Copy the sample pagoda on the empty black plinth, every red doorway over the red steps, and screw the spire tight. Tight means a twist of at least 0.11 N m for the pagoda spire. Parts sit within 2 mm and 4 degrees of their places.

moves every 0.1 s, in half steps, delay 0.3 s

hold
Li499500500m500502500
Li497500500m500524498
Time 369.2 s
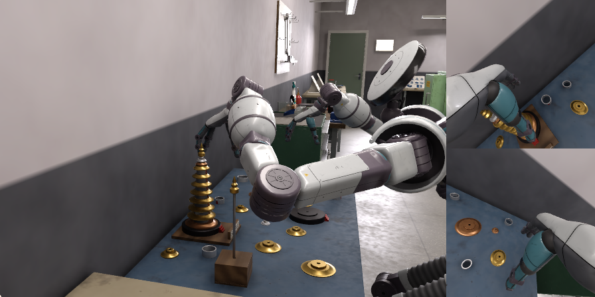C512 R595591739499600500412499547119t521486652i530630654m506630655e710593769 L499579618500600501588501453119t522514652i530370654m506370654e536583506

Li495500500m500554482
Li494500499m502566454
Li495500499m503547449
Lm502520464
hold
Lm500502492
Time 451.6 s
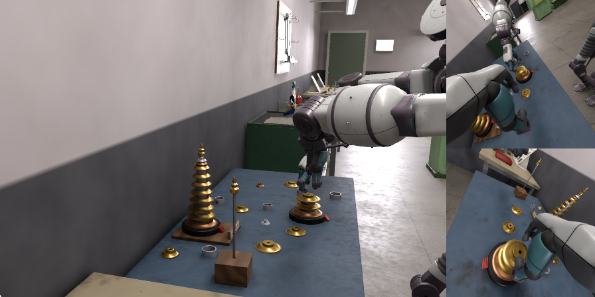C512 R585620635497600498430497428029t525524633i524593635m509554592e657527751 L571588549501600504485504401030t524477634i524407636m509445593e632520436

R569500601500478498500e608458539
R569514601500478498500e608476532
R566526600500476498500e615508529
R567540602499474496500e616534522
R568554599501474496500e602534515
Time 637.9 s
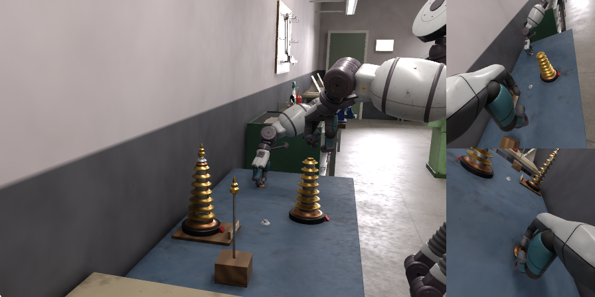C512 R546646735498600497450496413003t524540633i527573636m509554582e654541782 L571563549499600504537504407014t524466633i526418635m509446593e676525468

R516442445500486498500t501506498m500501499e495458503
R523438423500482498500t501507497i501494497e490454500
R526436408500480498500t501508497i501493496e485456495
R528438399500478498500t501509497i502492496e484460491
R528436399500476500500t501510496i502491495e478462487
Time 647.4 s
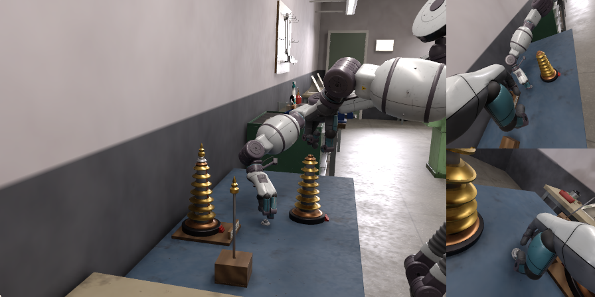C512 R542643616501600497526497404007t524538633i526578636m508554593e611550707 L572563549499600503537504407014t524466633i526418635m509446593e676525468

R500514500e501502496
R500508498500500502500e502506500
R500508500e504514501
hold
R500506500
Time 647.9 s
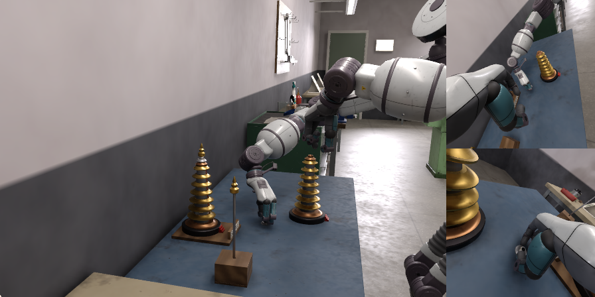C512 R542648616501600497526497403007t524539633i526578636m508554593e611553706 L572563549499600504537504407014t524466633i526418635m509446593e676525468

Rt500499502
hold
Rt500498502
R500500500t500498502
R500494500
Rt500498502
hold
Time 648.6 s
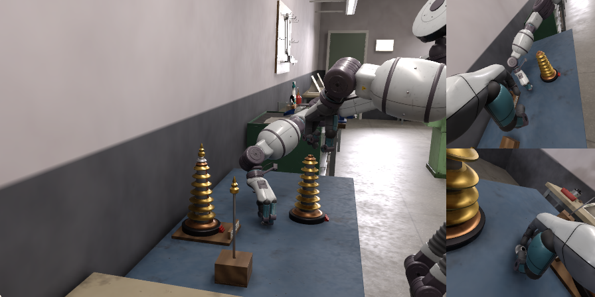C512 R542648616500600497526497403007t524539633i526578636m508554593e611553706 L572563549499600503537504407014t524466633i526418635m509446593e676525468

Rt500500499
Rt500501499
Rt500503499i500498500
Rt500505500i501495500
Ri501495500
Rt500504500i501495500
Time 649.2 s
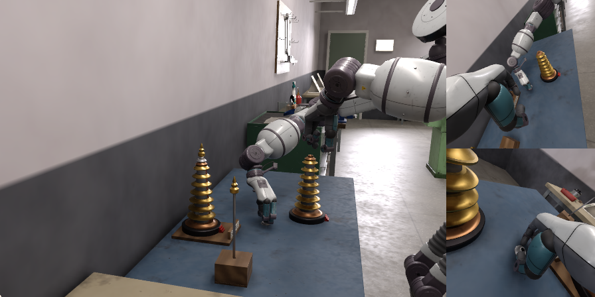C512 R542647616501600497526497404008t524538634i526578636m508554593e611553707 L572563549499600504537504407014t524466633i526418635m509446593e676525468

Rt500503500i500495500
Rt500500499i500498499m500500499
Rt500502497i500496497m500500497
Rt501503497m500499496
Rt501506497i501494497m500500496
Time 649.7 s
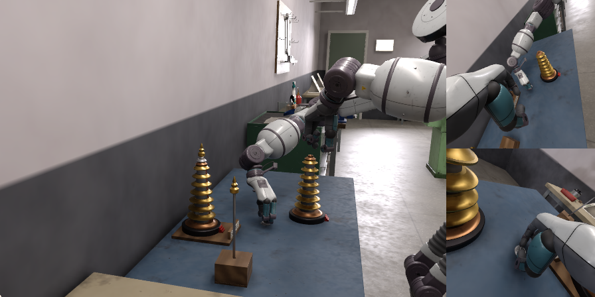C512 R542647616501600497526497404001t524542634i527573637m508554593e611553707 L572563549499600504537504407014t524466633i526418635m509446593e676525468

Rt501507498m500500496
Rt501505499i501495499m500500496
Ri501495498m500500496
Rt500505498m500500496
R500500500m501500496
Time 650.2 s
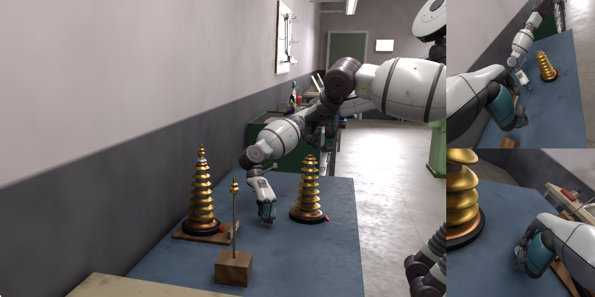C512 R542647616501600497526497403001t524542633i527572636m508554587e611553707 L572563549499600504537504407014t524466633i526418635m509446593e676525468

R500494500
R500486502m500501497
R502470501
R505452503e495466524
R512426506e494448538
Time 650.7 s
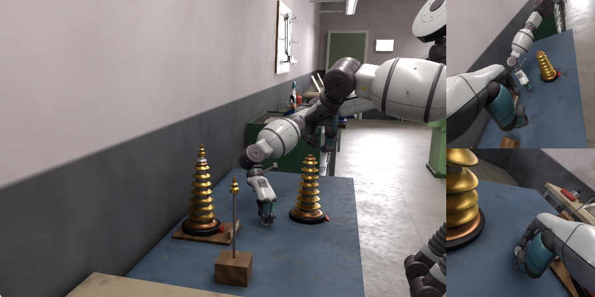C512 R542645616501600497526497404001t524542634i527572636m509554581e611552707 L571563549499600504537504407014t524466633i526418635m509446593e676525468

R519406510t501506498m500501499e495436550
R524390517e499428560
R529380518t501507497i501494497e504422561
R531374519e507420558
R533376519t501508496i501492496e510422553
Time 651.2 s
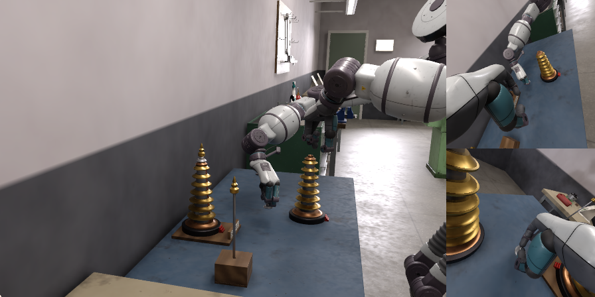C512 R545628618500600497526497403002t524542634i527572636m509556579e610542715 L571563549499600504537504407014t524466633i526418635m509446593e676525468

R533376517t501509496e511422549
R533376519t501510496i502490495e515424546
R540384522499500496500e519430547
R547394526e523436548
R561426535e532452560
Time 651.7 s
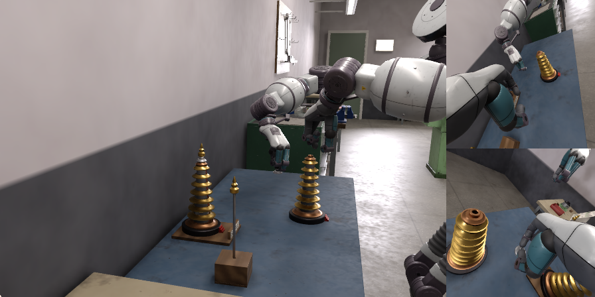C512 R555592623499600497526497403002t524542634i527572636m509556579e613517733 L572563549499600504537504407014t524466633i526418635m509446593e676525468

R572452543e538462567
R572484543e537482563
R561502535e530496550
R537510520e520500532
R516512509
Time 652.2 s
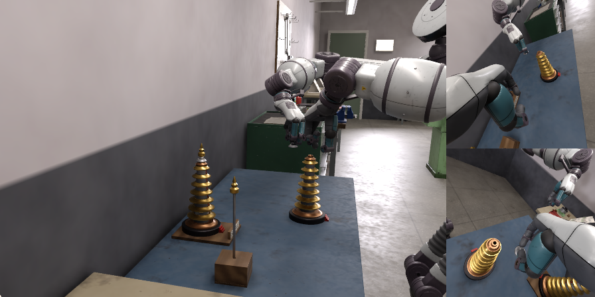C512 R571575632500600497526497403002t524542634i527572636m509556579e622504749 L572563549499600504537504407014t524466633i526418635m509446593e676525468

R502506501t501509496i501492495m500500499
Rt501506497i501494497
Rt501505497i501495497
hold
Rt501505498
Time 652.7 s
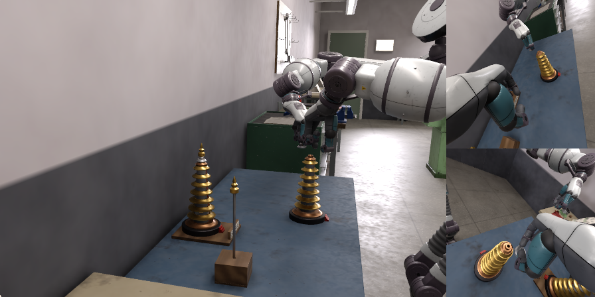C512 R576577635501600497526497404002t524542634i527572636m509556578e625504753 L571563549499600504537504407014t524466633i526418635m509446593e676525468

hold
hold
hold
R506502499
R514506499
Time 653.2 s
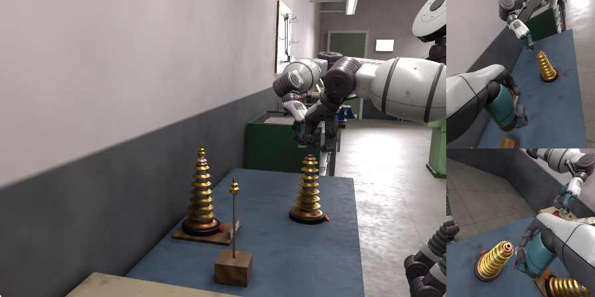C512 R576577635501600497526497404002t524541634i527572636m509556578e625504753 L571563549499600504537504407014t524466633i526418635m509446593e676525468

R526510496
R532514495
R532518495
R527520494e503500505
R518520496e500502502
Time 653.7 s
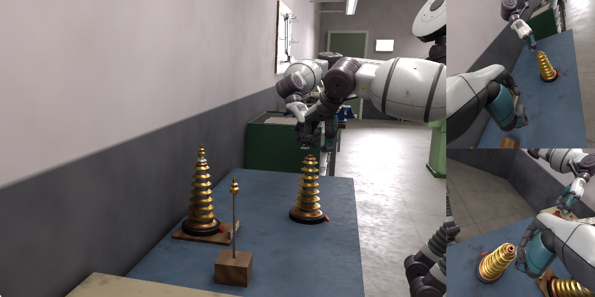C512 R581579635501600497526497403002t524541634i527572636m509556578e625505755 L572563549499600504537504407014t524466633i526418635m509446593e676525468

R508518498e500506502
R502518500e500510502
R500516500e497510497
R500514500e498508499
R500508500e497506497
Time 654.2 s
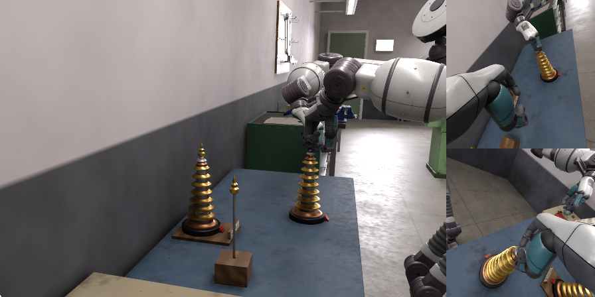C512 R585584634501600497526497403002t524541634i527572636m509556578e626506755 L571563549499600504537504407014t524466633i526418635m509446593e676525468

R500506500m500500501e500502500
Rt500506497i501494497e500502500
Rt500507497i501493496
Rt501508497i501492496
Rt501507497i501494497
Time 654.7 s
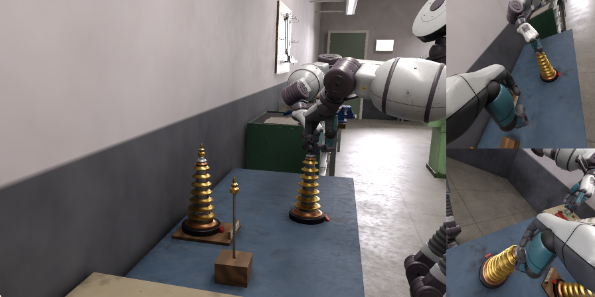C512 R585585634501600497526497403002t524541633i527572636m509556579e625507755 L572563549499600504537504407014t524466633i526418635m509446593e676525468

R500502500t500502499i500498499
Rt500499500i500501500
hold
Rt500498500i500501500
R500500500i500502500
R500498500t500496500i500503500
R500494500t500494500i499508500m500499504
R500488500t500495500m500500507
R500476500t500498500m500500507
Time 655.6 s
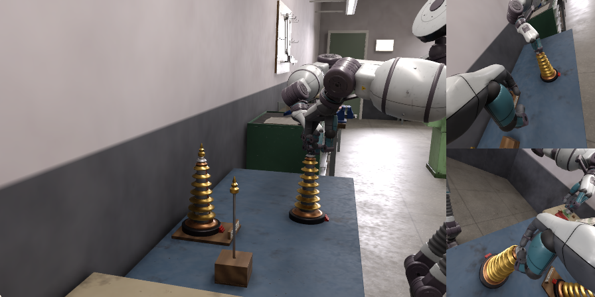C512 R585585634501600497526497404005t524540633i527574636m509556579e625507755 L571563549499600504537504407014t524466633i526418635m509446593e676525468

R500464500m500500507e505478503
R498460500m500499506e504476501
R500460500m500499505e505480503
R500472500e502486501
R500484500
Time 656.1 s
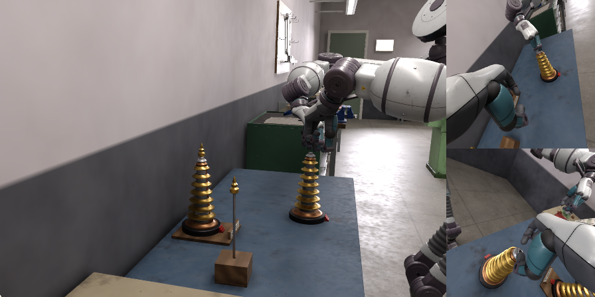C512 R585581634501600497526497404013t524535633i526581636m509555587e626505756 L571563549499600504537504407014t524466633i526418635m509446593e676525468

Rm500500501
R500496500
hold
R500500500
hold
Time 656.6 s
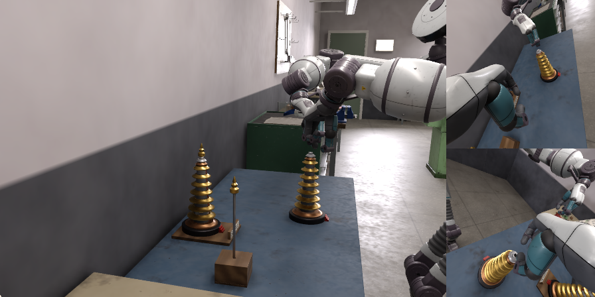C512 R584574634501600497526497404012t524535633i526581636m509554593e627501756 L571563549499600504537504407014t524466633i526418635m509446593e676525468

Lt501503505i500495507m500500505
Lt500516516i501480517m499497525
Lt499531519i504464518m498471550
Lt500540512i505463509m500434552
Lt499529504i506479502m502437533
Lt498515499i505494500m503458510
Lt498506499i503496499m501480500
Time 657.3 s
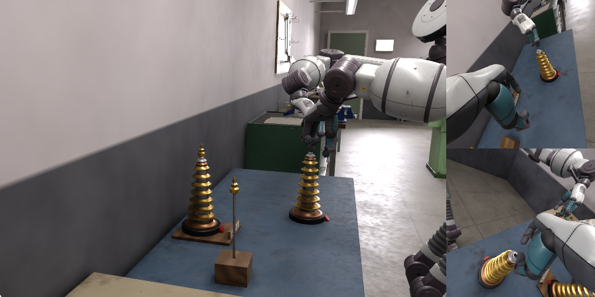C512 R584574634501600497526497404012t524535633i526581636m509554593e627501756 L572563549499600504537504407060t524490652i528387655m506431635e676525468

hold
Lt499496501i500501500m500501499
R504494509500506500500 L491494496500498500500t499491501i500507501m500508500
R509488522500512500500 L479484490500494500500t500489501i500510501m500511500
R517474547500524500500e547464553 L459470481500488500500t500489500i500510500m500511500
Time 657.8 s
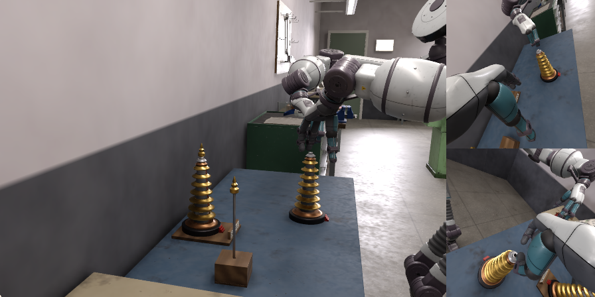C512 R584574634501600497526497404012t524535633i526581636m509554593e627501756 L572563549499600504537504407119t522513652i533371654m509371655e676525468

R527464572500538500500e572448574 L437460469498482500500t500490500i500509500m500511500
R534450593498548500500e601430590 L417462460498476500500t500490500i500509500m500511500
R540448604498554500500 L403470453498472500500t500489500i501510500m500511500
R541442607500558500500 L391482447498470500500t500489500i500510500m500511500
R543442605500558500500e638430573 L386494444498468500500t500490500i500510500m500511500
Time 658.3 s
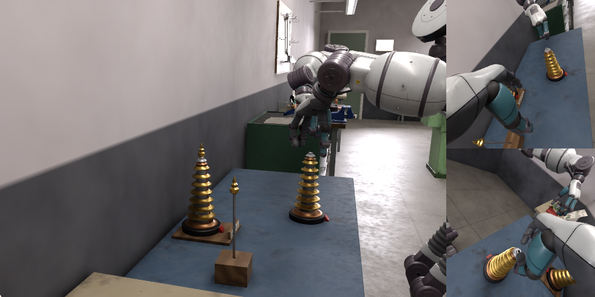C512 R589568645500600497504497400012t524535633i526581636m509554593e642490771 L561556544499600503547504412089t522496653i533386655m509388654e669521470

R543442605500558498500e644436563 L384506443499468502500t500491500i500510500m500510500
R541442606501558498500e644464561 L386514442499470502500t500491500i500511500m500510500
R541442606501558498500e638510565 L396528448499472502500t500491500i500511500m500511500
R541444606502558500500e632546564 L408542456497474503500t500491500i500506500m500505500
R539444608502558500500e626558555 L430546465497478503500t500497500i500506500m500505500
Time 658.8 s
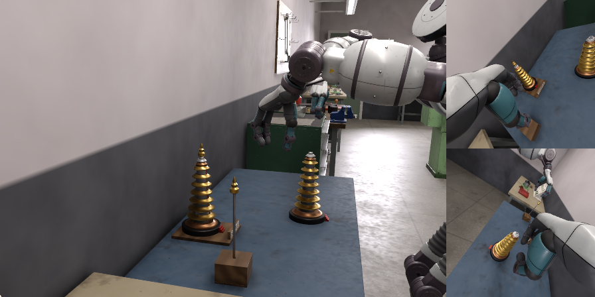C512 R599554671498600496458496410012t524535633i526581636m509554593e671476788 L535554531499600503567503426059t522482653i533401655m509403654e656515474

R539444606502556500500e615562543 L453546476497484503500t500497500i500504500
R537446596504552499500e596556531 L476534485i500502500m500501500
R533454583503546497500e574544520 L492522492499496502500t500491498i500505499m500504499
R522468561503534497500e546534512 L497510497t500498500i500501500m500501500
R511480540503522497500
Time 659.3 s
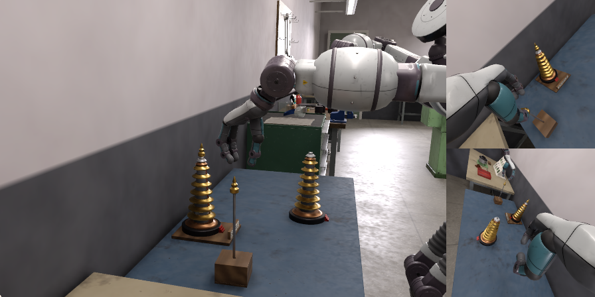C512 R610539699496600497418495444012t524535633i526581636m509554593e707486803 L513563521499600503581503441038t522472653i533413655m509414655e644512479

R503492520503510497500 Lm500498500
R499496506 Lm500499500
L500502500
hold
R500500500500500500500
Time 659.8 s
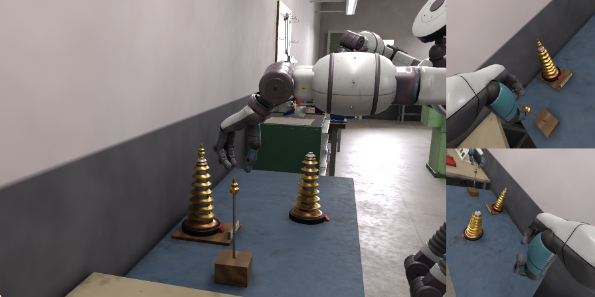C512 R615532713496600498405496468012t524535633i526581636m509554593e719494806 L512566520498600502582503443034t521470653i533415655m509415654e644512479

L500504500
L498508499
L493516496
L490524492500500502500
L490532492
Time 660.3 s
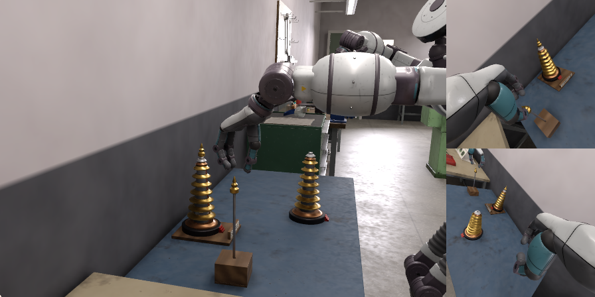C512 R615532713497600499405496468012t524535633i526581636m509554593e719494806 L512566519498600502582503443034t521470653i533415655m509415654e643513479

L492536494e493498504
L493532496
L498528499
L500528498
L500520498
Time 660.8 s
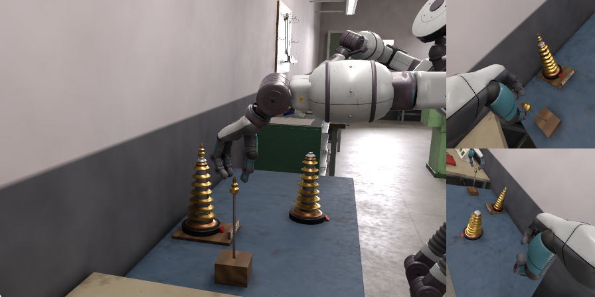C512 R615532713497600499405497468012t524535633i526581636m509554593e719494806 L510573518497600502582504443034t521470653i533415655m509415654e642513480

L500518500
L500518500
L500516500
L500514500
L500510500
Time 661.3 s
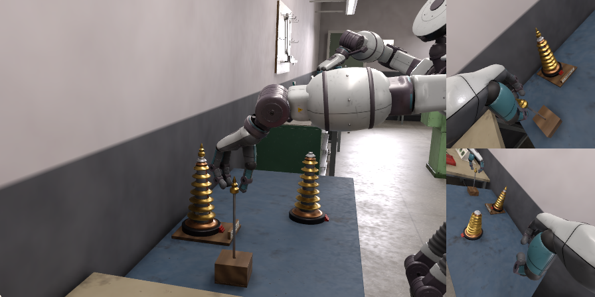C512 R615532713497600499405497468012t524535633i526581636m509554593e719494806 L509580518497600502582504443034t521470653i533415655m509415654e641514481

L500508500
hold
hold
hold
Lt500496500i500504500m500503500
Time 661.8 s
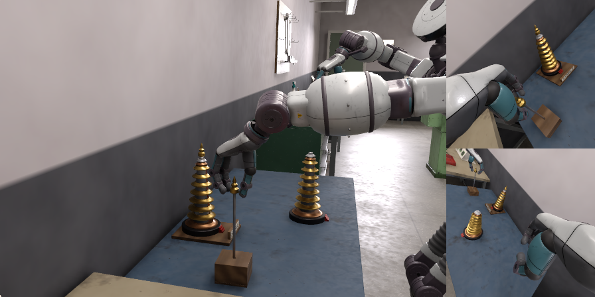C512 R615532713497600499405497468012t524535633i526581636m509554593e719494806 L509583518497600502582504443034t521470653i533415655m509415654e641514481

Lt500494500i500506500m500505500
Lt500494500i500506500
Lt500495500i500506500m500505500
Lt500495500i500506500m500505500
Lt500495500i500507500m500505500
Lt500500499i500502499m500505500
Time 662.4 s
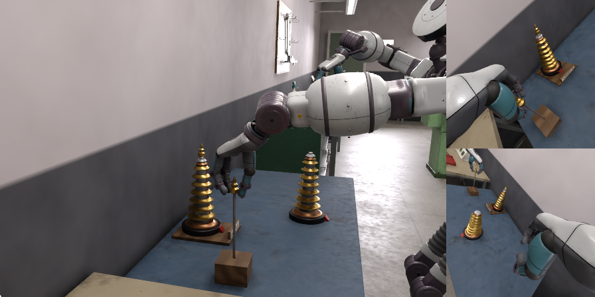C512 R615532713497600499405497468012t524535633i526581636m509554593e719494806 L509583518497600502582504443023t522464654i533421655m509419654e641514481

Lm500505500
Lt500497499i500503499m501500500
Lt501492498i500505499m500500499
Lt501488498i499507499m500501499
Lm499503499
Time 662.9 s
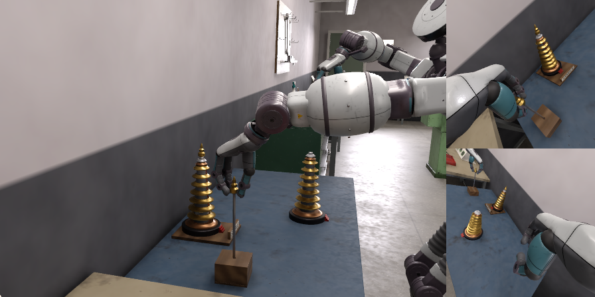C512 R615532713497600499405497468012t524535633i526581636m509554593e719494806 L509583518497600502582504443017t521464653i534425655m509426655e641514481

L500496500
L500492500
L500484500
L500472500
L502460501
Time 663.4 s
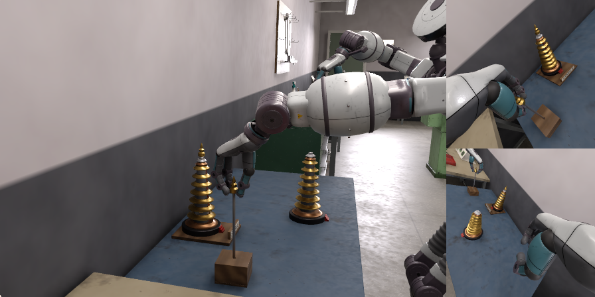C512 R615532713497600499405497468012t524535633i526581636m509554593e719494806 L509582518497600502582504443015t521461653i534426655m509426654e641514481

L503446503
L504436509t502489497i499508497m500504498
L511428520500502498500t502488497
L521426536500504498500t502487497e509484496
Re498506500 L528424549500504500500m500504498
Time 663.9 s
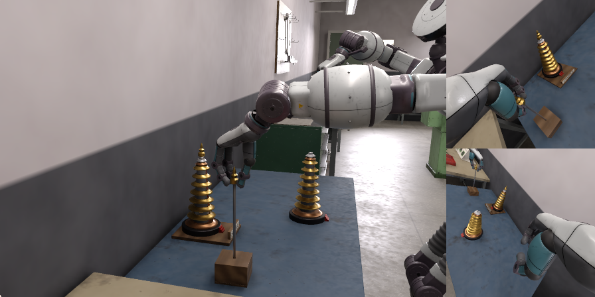C512 R615532713497600499405497468012t524535633i526581636m509554593e719494806 L510572518496600502582504443015t521461653i534426655m508426654e642513480

L535424564500504500500e513490493
L543428572500506498500i498508497e511490493
L544416582500506500500e506484499
L548428585500506498500e504490501
L549422587502506500500e501486504
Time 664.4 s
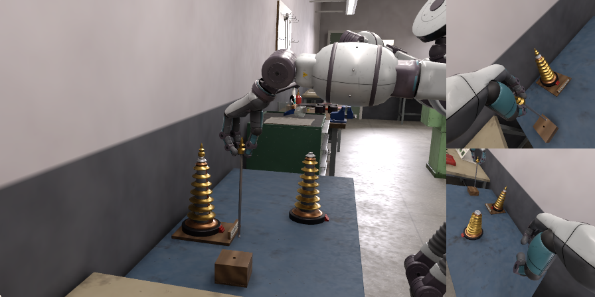C512 R615532713497600499405497468012t524535633i526581636m509554593e719494806 L517553530497600502580504440014t521460654i535426655m509426654e646510478

L548422585502506500500e495482505
L548424585501506498500e488478509
L548424585501506498500e484478510
L549424587500508500500e482474512
L552432591500508500500e479470515
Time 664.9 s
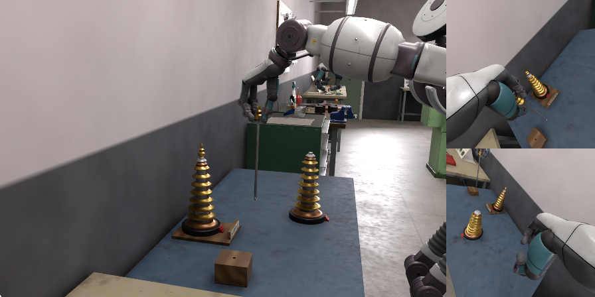C512 R615532713497600499405497468012t524535633i526581636m509554593e719494806 L530533552497600502577504436014t521461654i535426655m509426654e645506479

L552444593501506498500e479472515
L555454594501506498500e477470518
L556466598502506500500e479470517
L558478601500506500500e476468520
L559490603500506500500e472470523
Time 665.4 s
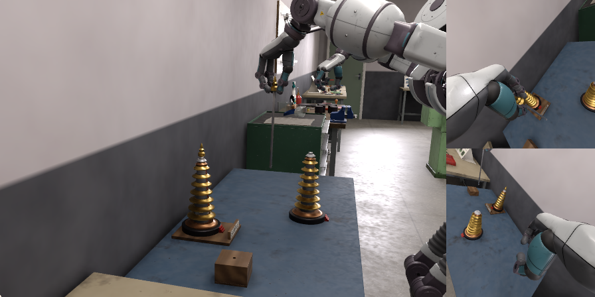C512 R615532713497600499405497468012t524535633i526581636m509554593e719495806 L544516576497600502573503432014t521461654i535426655m509426654e640499483

L562496607502508500500e471470525
L562498609502508500500e466468530
L562498607502506500500e465462535
L559498603502506500500
L557500596501506498500
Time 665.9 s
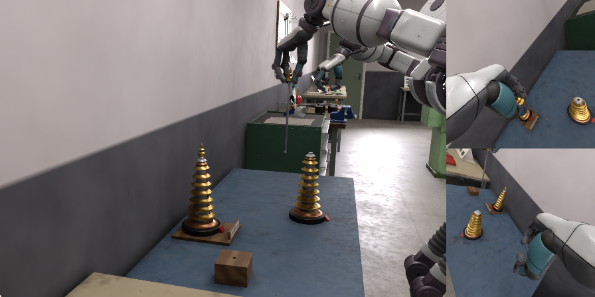C512 R615532713497600499405497468012t524535633i526581636m509554593e719494806 L560512603497600502569503428014t521461654i535426655m509426654e633490489

L550500585501506498500
L539500569e471470535
L528498551502502500500e482472527
L520498532
L512498516500502502500
